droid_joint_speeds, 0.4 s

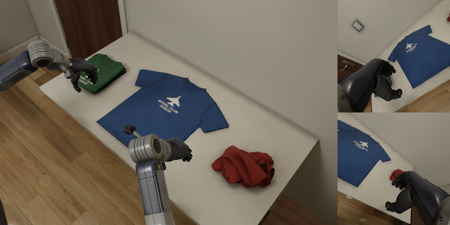R joints 38 81 -64 101 54 -95 50, 535 -148 1025, -1 0 -100, 100 2 -1, 52, tips 15 13 124, 21 80 126, 4 81 125, -12 82 122, -27 84 109. L joints 61 85 -60 99 68 -90 31, 521 301 1064, 0 0 -100, -100 -2 0, 52, tips 15 -14 124, 21 -80 126, 4 -81 125, -12 -82 122, -28 -84 109. Torso joints 535. Base. Camera 163 -514 1897, 45 46 -77, 71 -70 0

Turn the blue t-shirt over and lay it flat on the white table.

[-0.33, -0.12, -0.24, -0.15, -0.28, 0.18, 0.22, 0.50, 0.000, 0.000, 0.000, 0.000, 0.001, 0.000, 0.000, 0.001, 0.000, 0.000, 0.000, 0.000, 0.000, -0.008, 0.002, 0.02, -0.24, -0.28, -0.01, -0.25, 0.27, 0.02, 0.50, 0.000, 0.002, 0.000, 0.000, -0.001, 0.000, 0.000, -0.001, 0.000, 0.000, 0.000, 0.000, 0.000, 0.009, 0.000, -0.004, 0.000, 0.000, 0.000]
